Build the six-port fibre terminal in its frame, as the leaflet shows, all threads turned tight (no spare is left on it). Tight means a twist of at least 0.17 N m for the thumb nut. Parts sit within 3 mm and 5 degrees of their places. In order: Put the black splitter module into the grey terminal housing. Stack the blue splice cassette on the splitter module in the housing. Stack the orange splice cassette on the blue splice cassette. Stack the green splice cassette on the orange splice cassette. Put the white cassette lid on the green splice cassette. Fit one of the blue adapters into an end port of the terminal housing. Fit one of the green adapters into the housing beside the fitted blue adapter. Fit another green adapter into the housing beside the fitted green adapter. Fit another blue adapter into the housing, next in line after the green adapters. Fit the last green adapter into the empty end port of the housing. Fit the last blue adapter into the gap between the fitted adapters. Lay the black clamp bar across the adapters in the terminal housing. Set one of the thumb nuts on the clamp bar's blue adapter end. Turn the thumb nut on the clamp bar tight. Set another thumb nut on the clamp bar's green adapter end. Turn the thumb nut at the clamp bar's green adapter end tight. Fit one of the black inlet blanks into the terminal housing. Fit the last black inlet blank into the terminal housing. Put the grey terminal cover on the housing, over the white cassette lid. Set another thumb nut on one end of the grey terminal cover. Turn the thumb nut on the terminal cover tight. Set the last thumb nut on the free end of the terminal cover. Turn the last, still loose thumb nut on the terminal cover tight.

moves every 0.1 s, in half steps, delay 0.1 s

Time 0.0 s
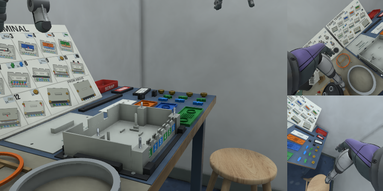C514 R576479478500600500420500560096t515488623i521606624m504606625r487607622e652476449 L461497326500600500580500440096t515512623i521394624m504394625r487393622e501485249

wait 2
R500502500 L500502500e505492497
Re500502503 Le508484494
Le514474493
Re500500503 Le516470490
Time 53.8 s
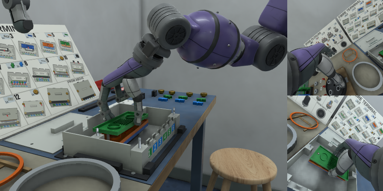C514 R486546382500600500409500541054t514507624i524576625m506575626r490543556e573511410 L459497314500600500591500458096t515512623i521394624m504394625r487393622e524440242

R500508500
R500506500
R500506500
R500508500
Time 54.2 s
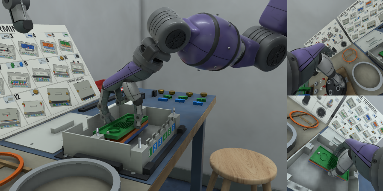C514 R486548382500600500409500541054t514507624i524576625m506575626r490543556e573511410 L459497314500600500591500458096t515512623i521394624m504394625r487393622e524440242

R500506500
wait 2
Rt500505500i500499500m500496499
Rt500499500i500499500m500499500
Ri500501500m500501500
Rt500499500i500502500m500502500
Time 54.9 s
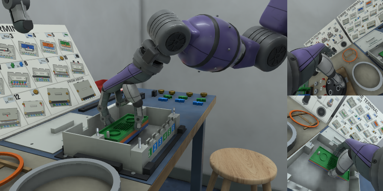C514 R486549382500600500409500541056t514505624i524576625m506576626r490543556e573511410 L459497314500600500591500458096t515512623i521394624m504394625r487393622e524440242

Rt500498500i500503500m500503500
Rt500497500i500503500m500503500
Rt500497500i500509500m500508500r500498504
Rt501500500m500508500r500497506
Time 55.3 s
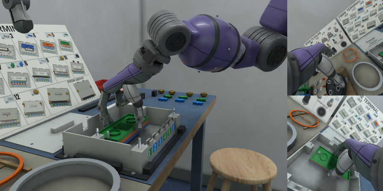C514 R486549382500600500409500541062t514503624i524580625m506580626r490543556e573511410 L459497314500600500591500458096t515512623i521394624m504394625r487393622e524440242

Rt501502500r500497507
Rt501504500r500499506
hold
R500498500
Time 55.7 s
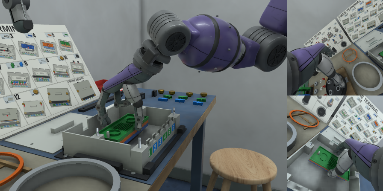C514 R486549382500600500409500541067t515505624i524587625m506587626r490540564e573511410 L459497314500600500591500458096t515512623i521394624m504394625r487393622e524440242

R500490500r500500501
R500476500t500501500
R499458507
R498440519e485490519
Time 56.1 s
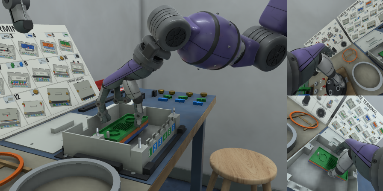C514 R486546382500600500409500541066t515506624i524587625m506587626r490540566e573511410 L459497314500600500591500458096t515512623i521394624m504394625r487393622e524440242

R494438542t500506500i500494500m500494500
R492454563t500511500i500488500m500489500
R490474582500502500500t500512500i500488500m500488500
R491490590t500511500i500488500m500487500
